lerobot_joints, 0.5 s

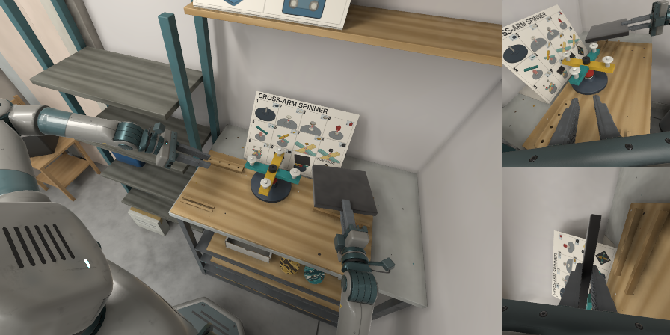R joints 4 32 8 130 -136 49 90, 632 -316 155, 93 34 -15, -15 -3 -99, 16. L joints 112 68 -120 134 -112 24 25, 550 173 190, 49 -67 -56, -81 -59 0, 28. Torso joints 695. Camera 119 -234 851, 56 29 -77, 48 -88 2
{"right_j1.pos": 4.1, "right_j2.pos": 32.4, "right_j3.pos": 8.1, "right_j4.pos": 130.0, "right_j5.pos": -136.1, "right_j6.pos": 49.2, "right_j7.pos": 90.4, "right_grip.pos": 13, "left_j1.pos": 112.4, "left_j2.pos": 68.3, "left_j3.pos": -119.8, "left_j4.pos": 134.4, "left_j5.pos": -111.7, "left_j6.pos": 23.8, "left_j7.pos": 25.3, "left_grip.pos": 22, "t1.pos": 695.0}

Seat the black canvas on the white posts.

{"right_j1.pos": 14.2, "right_j2.pos": 32.6, "right_j3.pos": -5.4, "right_j4.pos": 128.3, "right_j5.pos": -122.9, "right_j6.pos": 44.7, "right_j7.pos": 83.0, "right_grip.pos": 0, "left_j1.pos": 112.5, "left_j2.pos": 68.3, "left_j3.pos": -119.8, "left_j4.pos": 134.4, "left_j5.pos": -111.6, "left_j6.pos": 23.9, "left_j7.pos": 25.2, "left_grip.pos": 22, "t1.pos": 694.6}
